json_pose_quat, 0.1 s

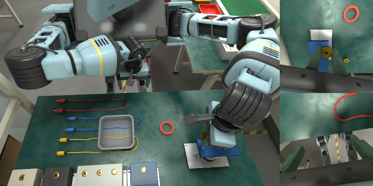R 305 33 48, 0 1 -100, 0 -100 -1, 110. L 601 226 158, 0 -1 -100, -96 28 0, 25. Base. Camera 739 -3 644, -55 8 -83, 11 99 2
{"right": {"position": [0.305, 0.033, 0.048], "rotation": [0.004, -1.000, 0.001, 0.002], "gripper": 0.110}, "left": {"position": [0.601, 0.226, 0.158], "rotation": [0.001, 0.599, -0.801, 0.003], "gripper": 0.025}, "base": [0.000, 0.000, 0.000]}

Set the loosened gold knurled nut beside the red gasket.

{"right": {"position": [0.305, 0.033, 0.047]}, "left": {"position": [0.578, 0.228, 0.150], "rotation": [0.001, 0.400, -0.917, 0.002], "gripper": 0.000}}
